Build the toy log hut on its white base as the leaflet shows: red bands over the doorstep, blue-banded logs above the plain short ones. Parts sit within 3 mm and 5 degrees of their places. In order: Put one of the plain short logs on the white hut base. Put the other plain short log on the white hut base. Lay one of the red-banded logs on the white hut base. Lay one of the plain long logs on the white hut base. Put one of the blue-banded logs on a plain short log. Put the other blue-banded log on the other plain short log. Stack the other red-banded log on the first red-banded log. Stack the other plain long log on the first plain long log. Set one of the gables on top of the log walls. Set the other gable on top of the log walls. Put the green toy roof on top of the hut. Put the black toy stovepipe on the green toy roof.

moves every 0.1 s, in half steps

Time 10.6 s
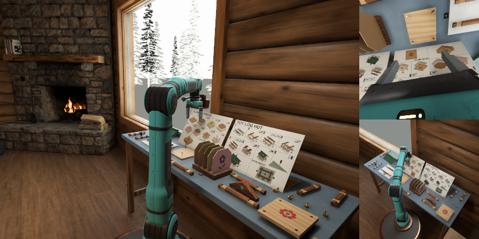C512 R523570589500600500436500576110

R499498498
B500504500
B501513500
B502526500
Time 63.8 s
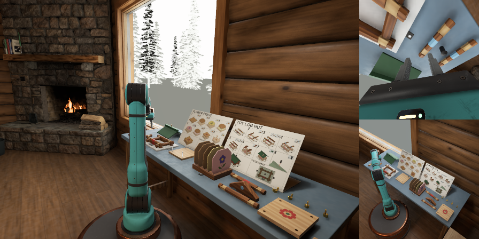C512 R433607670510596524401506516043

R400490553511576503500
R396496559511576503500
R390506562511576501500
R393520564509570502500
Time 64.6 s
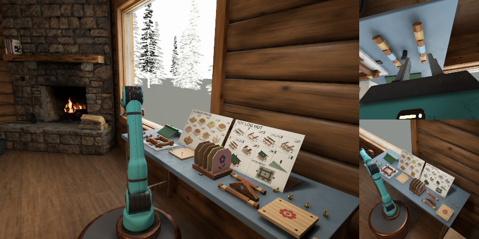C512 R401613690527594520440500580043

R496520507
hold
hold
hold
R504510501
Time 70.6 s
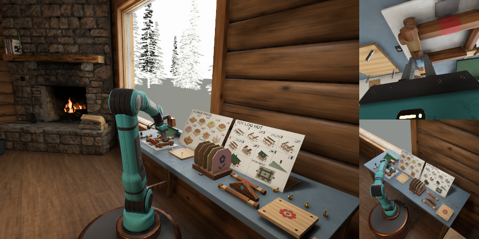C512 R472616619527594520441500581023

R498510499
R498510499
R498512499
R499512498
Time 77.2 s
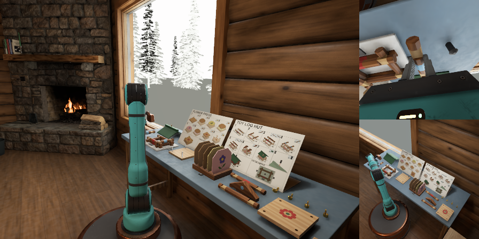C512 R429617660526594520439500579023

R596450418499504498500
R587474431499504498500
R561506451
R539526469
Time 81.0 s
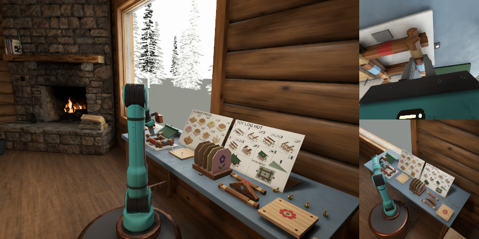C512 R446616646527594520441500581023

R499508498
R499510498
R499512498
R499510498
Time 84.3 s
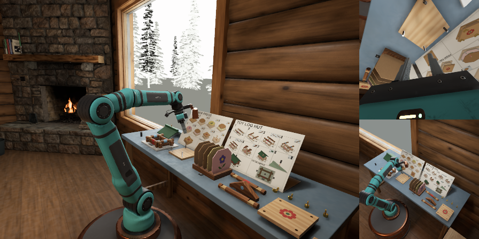C512 R511588574532595500502499600044

R600474384497542497500
R600476384498542499500
R600476384498540499500
R601478382498540499500
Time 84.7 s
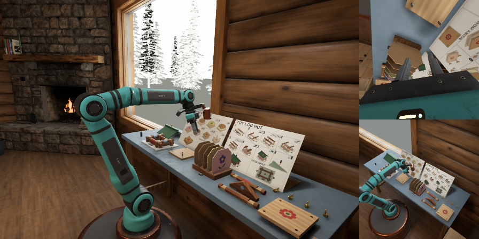C512 R528584554531595492526499597044

R604482379498542499500
R607484374498542499500
R609490372498542499500
R611494371498542499500
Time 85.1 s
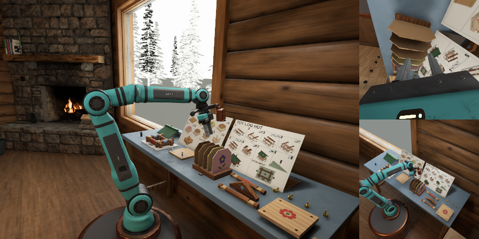C512 R545581534528595485548499587044

R611502371498540499500
R611508371498538499500
R609522372498536499500
R605536375498534499500
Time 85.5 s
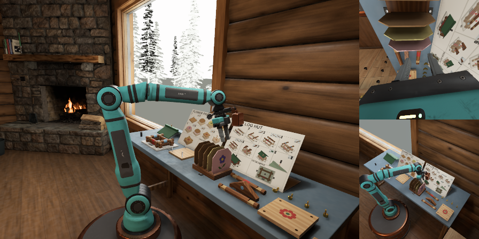C512 R564582512523595479567500574044

R602554380498532499500
R596574387498530499500
R587596398498528501500
R574610412498524501500
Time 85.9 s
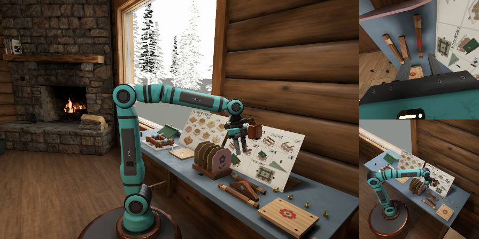C512 R580594493519595475579500561044

R558614429498520499500
R542606447498514499500
R526588464
R515564479
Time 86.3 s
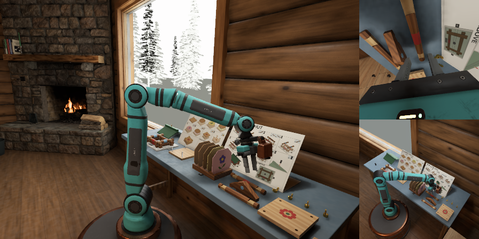C512 R589612482516595473585500553044

R505536488
hold
hold
hold
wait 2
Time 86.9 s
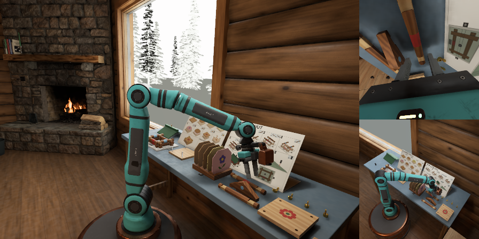C512 R590617481517595473585500553044

hold
R497498503
hold
hold
R498496501
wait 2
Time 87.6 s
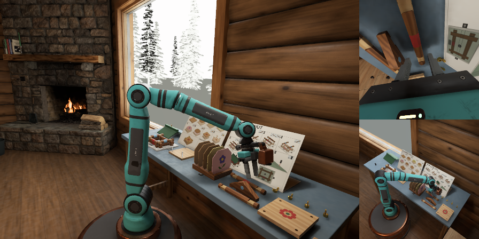C512 R590617481517595473585500553044

R501510496
R502524491
R505542486
R507548486
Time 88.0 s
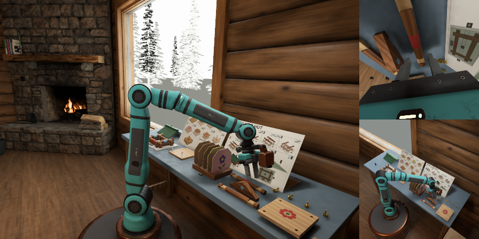C512 R590621480517595473585500553044

R507546486
R507540488
R502528493
R501516496
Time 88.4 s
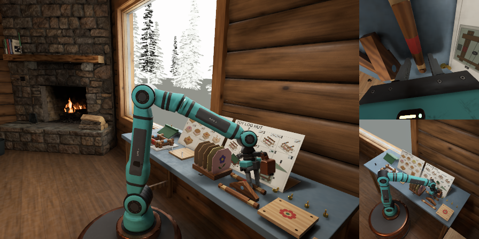C512 R592628478517595473585500553044

R498506499
hold
hold
R498498501500500500460
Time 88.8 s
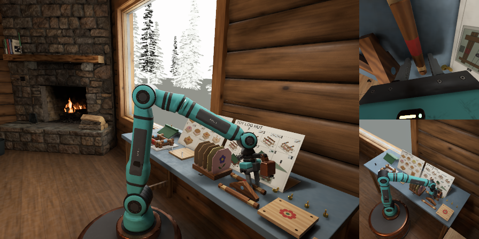C512 R592630477517595473585500553044

R498498501500500500460
R498498501500500500460
R498496501500500500477
hold
hold
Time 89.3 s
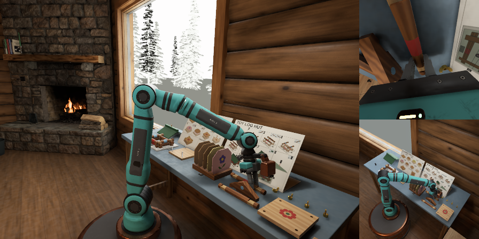C512 R592630477516595473585501553023

hold
R498498499
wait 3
R503466495
R508432490499498498500
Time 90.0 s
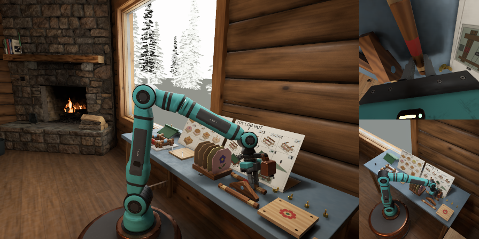C512 R593627477516595473585501553023

R512388484501488498500
R512362484500478500500
R506344490500468500500
R495340505500462500500
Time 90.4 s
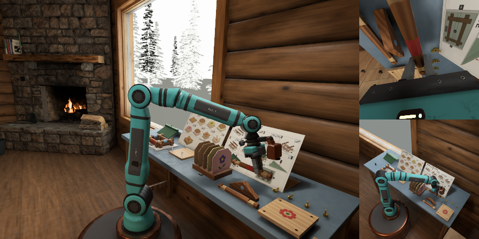C512 R595605475520595475577500564023

R472346528500456500500
R450358553500452500500
R426386578500446500500
R408414599502444499500
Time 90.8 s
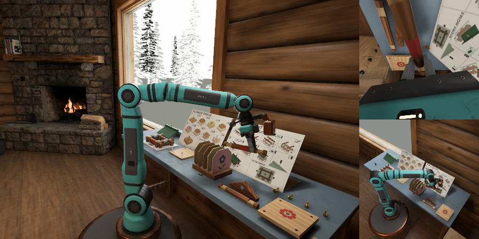C512 R586582484526595482555501583023

R395444611502440499500
R389468619502438499500
R384486622502434499500
R384498624502432499500
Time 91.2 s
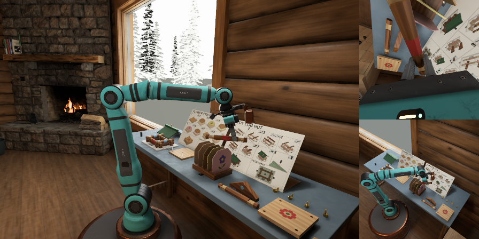C512 R568576504532595493521501598023

R382506625502428501500
R382512625502428501500
R382518625502426501500
R382520625502424501500
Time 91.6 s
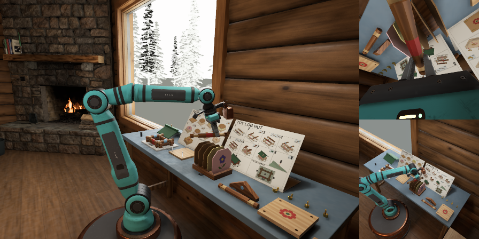C512 R548578526532595506478501598023

R382524623502422501500
R382526623502422501500
R382528623502424501500
R384530622502424501500
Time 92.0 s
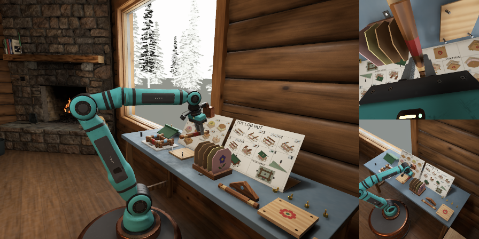C512 R528583547526595519437502578023

R383532620503424503500
R383532620503424503500
R383532618503426503500
R384532616501428502500
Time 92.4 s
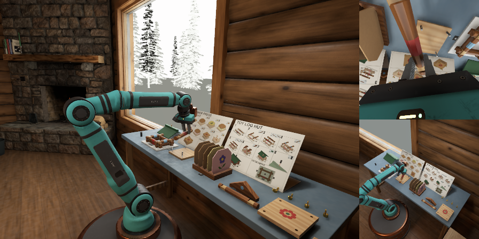C512 R509588568515595528410501543023

R387534613501430502500
R389534610501434504500
R391534610503436503500
R389532610503438503500
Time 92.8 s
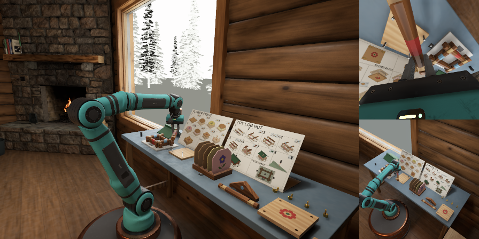C512 R490593587503595531400501505023

R388532615503440503500
R386532617501442504500
R385532620501444502500
R385532620501446502500
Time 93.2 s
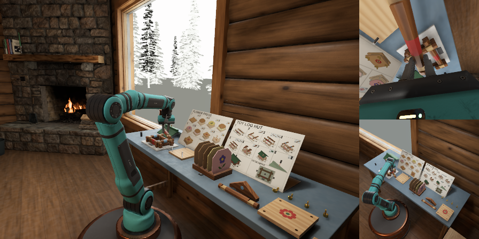C512 R471599607492595530404501471023

R383532620501450502500
R385532620501456504500
R392532614501462504500
R403536602501468502500
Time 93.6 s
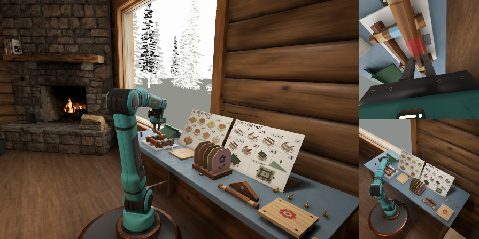C512 R453604627484595527415500447023

R426542580501478502500
R450546555
R473538530
R489522511
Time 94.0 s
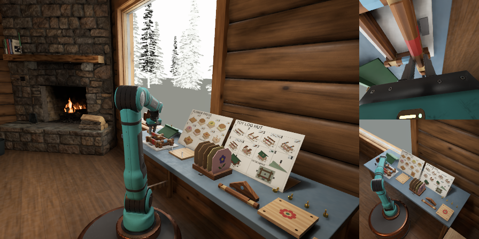C512 R445611636481595526419500441023

hold
R499502498
hold
hold
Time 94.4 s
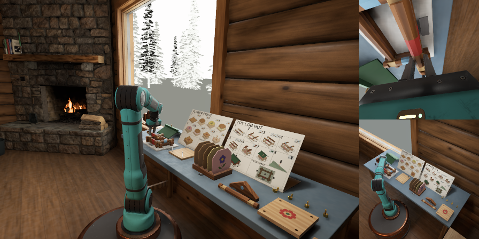C512 R444612636481595526419500441023

hold
hold
hold
R501498496
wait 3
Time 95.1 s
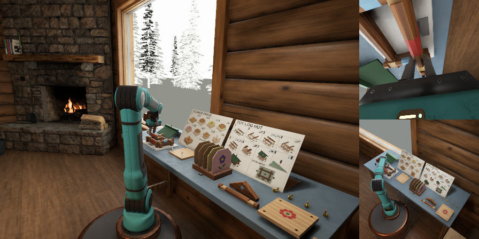C512 R445612636481595526419500441023

hold
R498500499
R498504499
R498508499
R499510498
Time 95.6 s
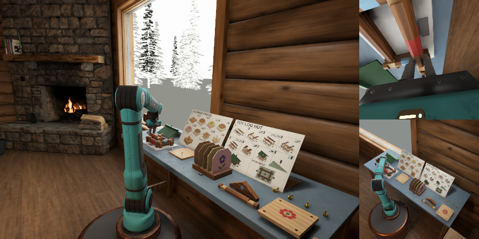C512 R444613636481595526419500441023

R499510498
R499512498
R499512496
R499512496
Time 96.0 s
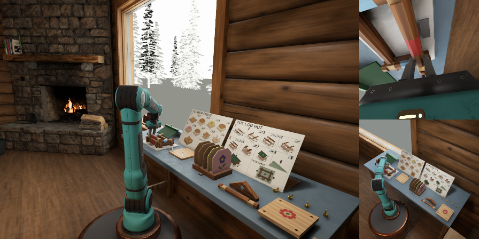C512 R444616636481595526419500441023

R499510496
R499510498
R499508498
hold
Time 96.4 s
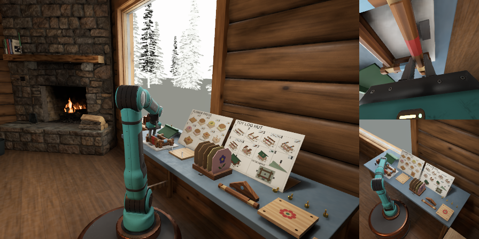C512 R444618636481595526419500441023

hold
R499498498500500500513
hold
hold
